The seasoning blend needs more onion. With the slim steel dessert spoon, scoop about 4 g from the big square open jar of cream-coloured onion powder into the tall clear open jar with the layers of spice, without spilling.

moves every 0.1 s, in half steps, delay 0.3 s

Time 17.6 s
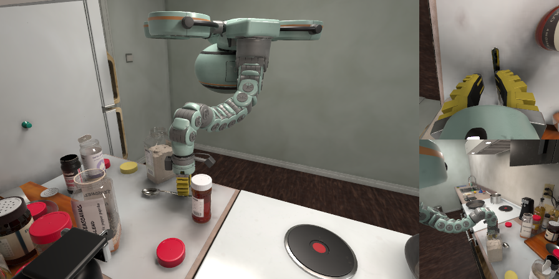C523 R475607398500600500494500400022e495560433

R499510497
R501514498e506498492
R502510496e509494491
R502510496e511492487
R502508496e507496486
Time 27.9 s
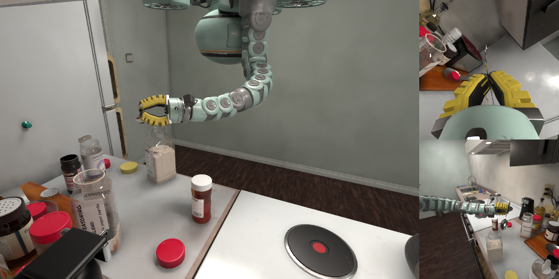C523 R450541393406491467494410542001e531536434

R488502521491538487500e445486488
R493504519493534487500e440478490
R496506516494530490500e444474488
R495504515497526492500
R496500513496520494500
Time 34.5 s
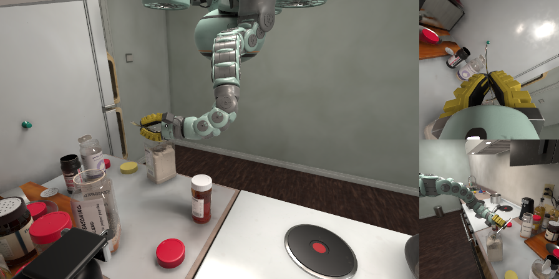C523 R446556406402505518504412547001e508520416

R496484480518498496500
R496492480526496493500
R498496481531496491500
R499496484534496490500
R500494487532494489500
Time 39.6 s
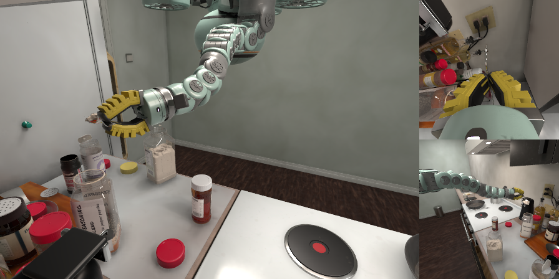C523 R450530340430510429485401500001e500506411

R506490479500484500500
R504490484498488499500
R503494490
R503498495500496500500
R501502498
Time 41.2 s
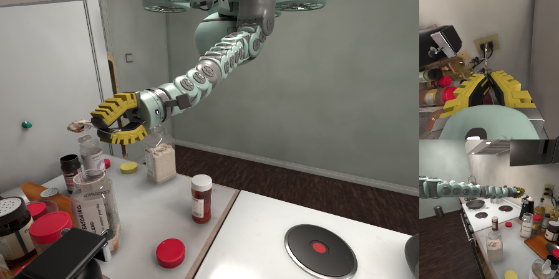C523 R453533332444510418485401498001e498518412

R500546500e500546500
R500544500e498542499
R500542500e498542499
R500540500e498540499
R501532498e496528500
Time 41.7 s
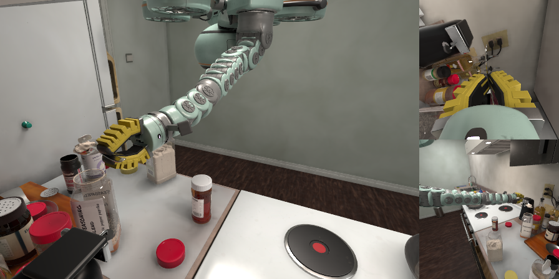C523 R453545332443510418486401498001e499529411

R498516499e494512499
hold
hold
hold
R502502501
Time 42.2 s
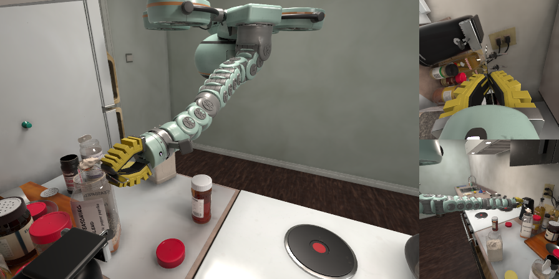C523 R452551332443510418486401498001e498535411

hold
R498496499496500496500
R496496498492502489500
R494490499485502481500
R491484500477504475500
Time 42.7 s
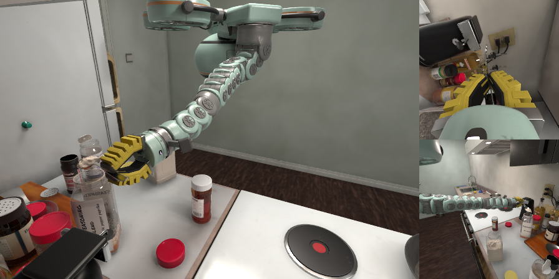C523 R453550332444510418485401499001e498535412

R486482506474506471500
R484484510472506471500
R481482511472506471500
R480484513472504471500
R479486514474504471500
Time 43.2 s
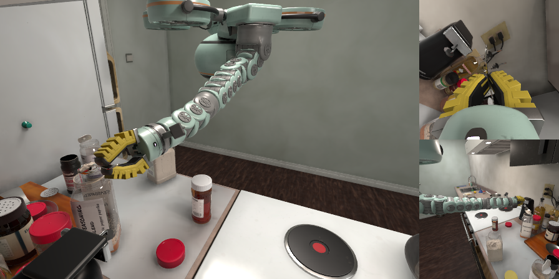C523 R450547333442506419464408518001e497537412

R476484517474506471500
R475480519472506471500
R475480519472506471500
R473484522472506471500
R471486523472506471500
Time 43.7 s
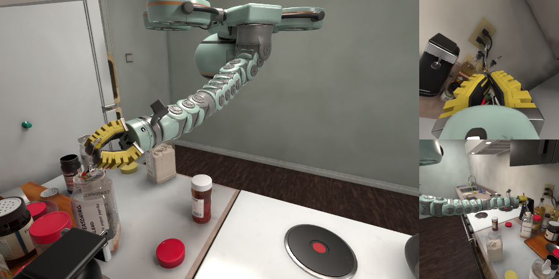C523 R444543337440502420444428540001e495538415

R471486523472504471500
R472486524472504471500
R472490524474506471500
R472494524474506471500
R471498526474506471500
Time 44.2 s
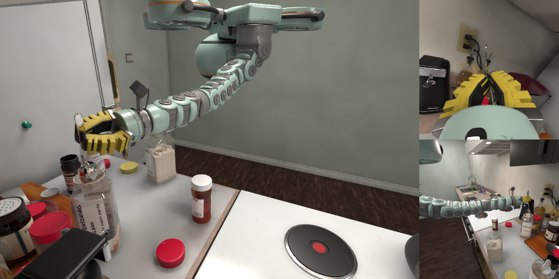C523 R437539342436499423431457558001e492539418

R471500526474504471500
R477500520479504479500
R485498513487502487500
R500494500496500498500
R508490493507498508500
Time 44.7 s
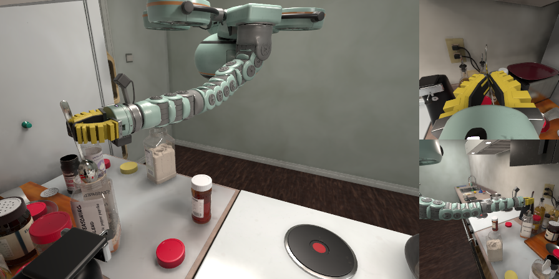C523 R430538349433498426427488567001e489541421

R525484477521496521500
R534478468532494534500
R543480463539492542500
R542486465540492545500
R542492465540492545500
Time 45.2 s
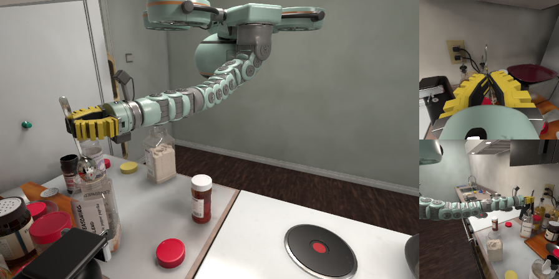C523 R434535345435498424427473563001e490537420

R539502466541492543500
R529504477532494534500
R521502486523496525500
R511504492512498513500
hold
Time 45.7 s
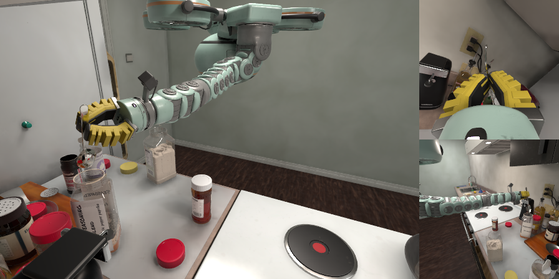C523 R444534337440502420443430542001e492529416

R500500500502500501500
hold
R500500500
hold
R501502503503502499500
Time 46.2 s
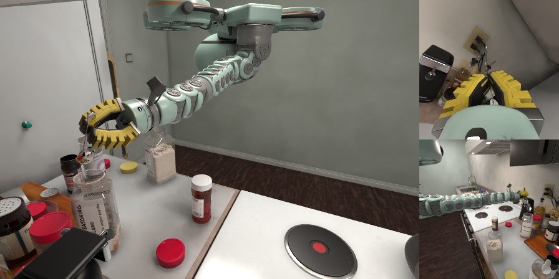C523 R445534336440503420447424537001e493528416

R503504508510504498500
R502514519523508498500
R502524528535512497500e512420495
R505534536541514494500e522420487
R506538537540512491500e528428485
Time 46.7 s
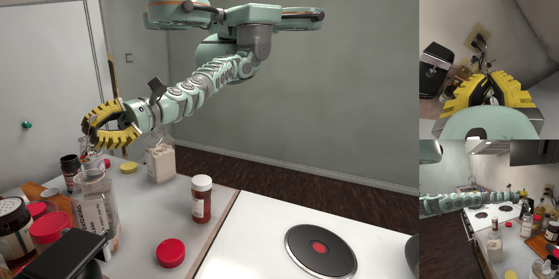C523 R446536338438509422447422533001e492522416

R506538537538512490500e526448484
R511542532536510487500e517472493
R517552533535506484500e509490500
R519556534535502484500e504496500
R518570540538500481500e501498498
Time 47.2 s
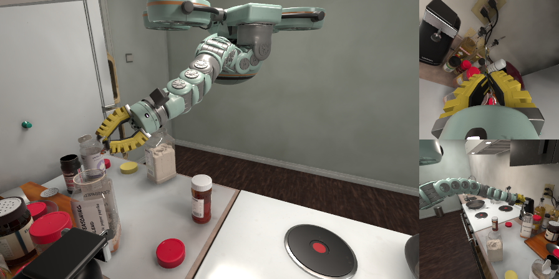C523 R447545347432537437444418512001e497508414

R524586546541498476500e497504496
R529598550539496475500e491522500
R528602552535494475500e481540515
R526604551532494476500e474568525
R525606548528492476500e471584535
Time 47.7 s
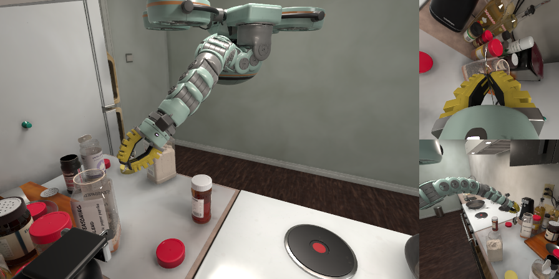C523 R452564357442567454430430487001e497510415

R523604547522492478500
R519600547520492479500
R517592538515494483500e500600527
R514580529513496488500e510600525
R509570527508500493500e510576516
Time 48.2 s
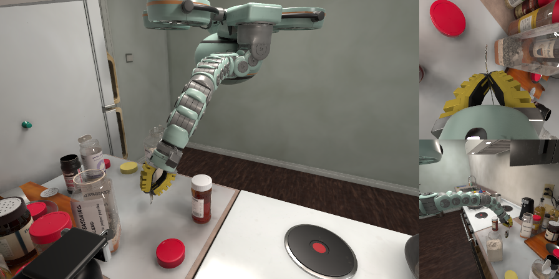C523 R458591370460586469419451468001e492527421

R503552517504500496500e504538504
R499522502
R500512500
hold
hold
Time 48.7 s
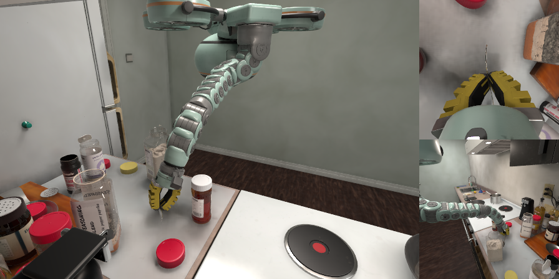C523 R460606375467590473416459464001e493542423

R500504500
R500506500
hold
hold
hold
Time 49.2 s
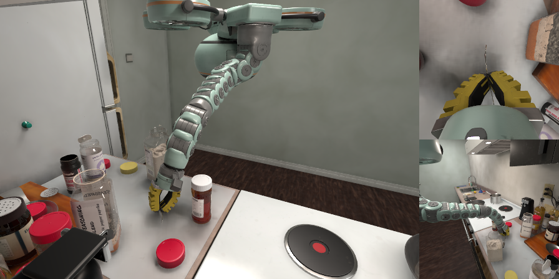C523 R460607375467591474416459464001e493542423

R500498500500500500510
hold
R500498500
hold
hold
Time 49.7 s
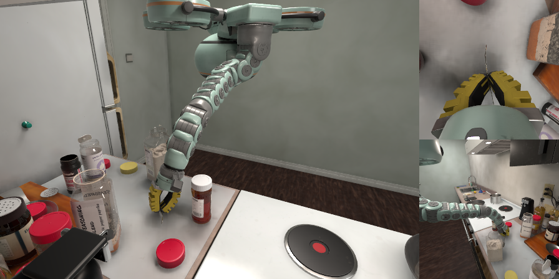C523 R460607375467591474417459464002e493542423

hold
hold
hold
R502496501500500500527
R502490501
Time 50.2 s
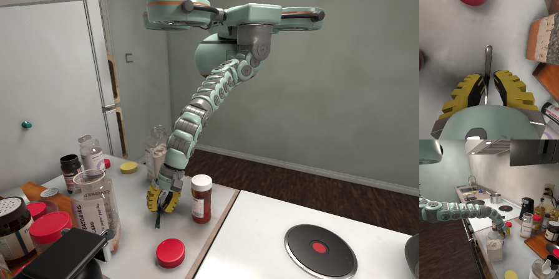C523 R460607375467590474417459464018e493542423

R501482503e502492510
R502474505e504498513
R503466508500498500500e512502521
R500454509e517504520
R498442513e528504516
R500434513e533500505
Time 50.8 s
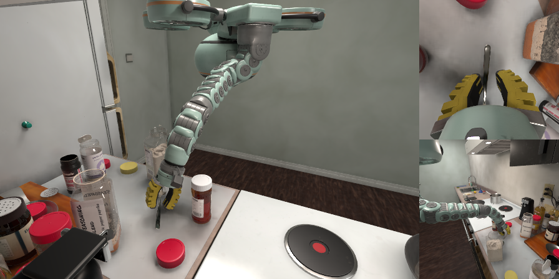C523 R461603376467591474416459463035e494541426

R498446513500502500500e530498502
R497464510e521496499
R500482504e511498496
R502494501
hold
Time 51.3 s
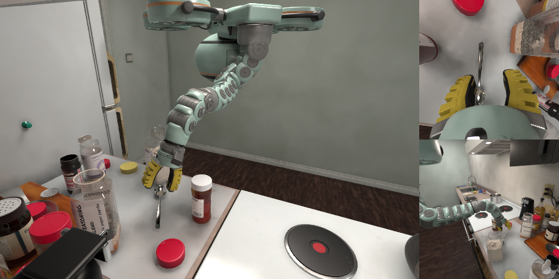C523 R461589379467590473416459464047e500541428

hold
hold
R500492500e500492500
R500480500e500478500
R500464500e500464500
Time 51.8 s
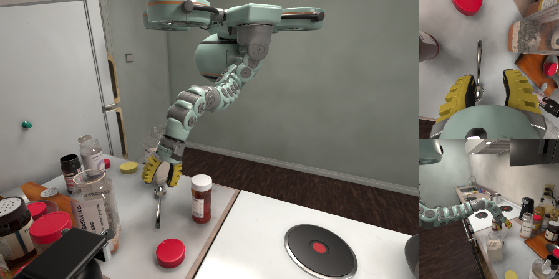C523 R461587379467590473417458464047e501541428

R500452500e500454500
R500444500e500450500
R498448499e500454500
R500460500e500460500
R500462500e500460500
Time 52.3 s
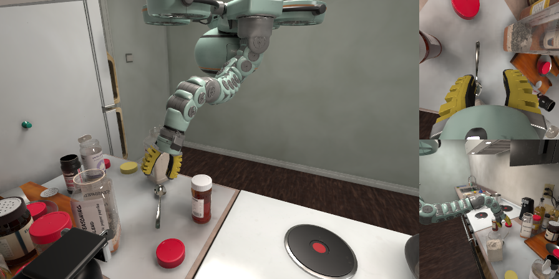C523 R461578379467590473417458464047e501532428

R500460500e500458500
R500456500e500456500
R500458500e500458500
R500458500e500460500
R500462500e500462500
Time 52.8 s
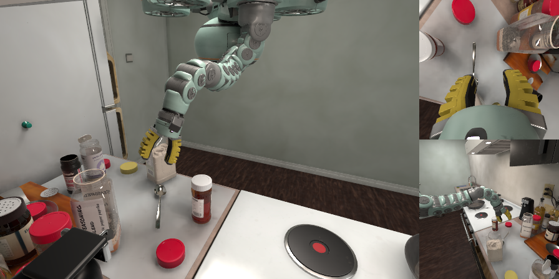C523 R461567379467590473417458464047e501521428

R500462500e500462500
R500468500e500464500
R500480500e499474502
Re500488500
hold
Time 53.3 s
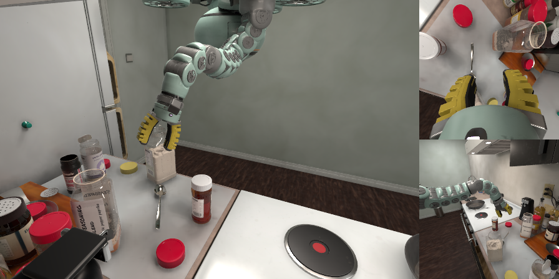C523 R461557379467590473417458464047e501512428

hold
hold
hold
hold
hold
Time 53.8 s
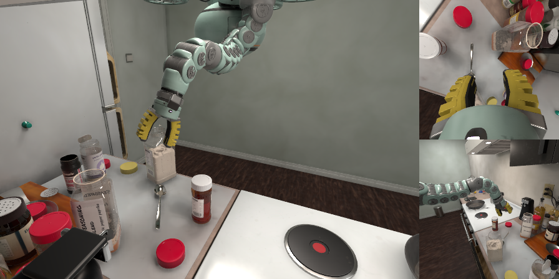C523 R461556379467590473417458464047e501510428

hold
hold
hold
hold
hold
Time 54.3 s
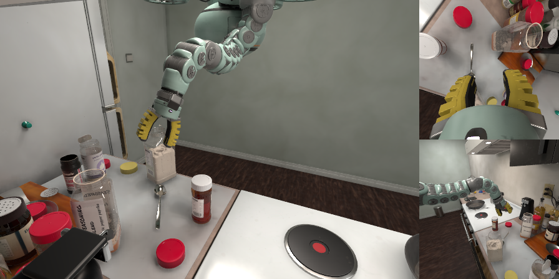C523 R461556379467590473417458464047e501510428

done
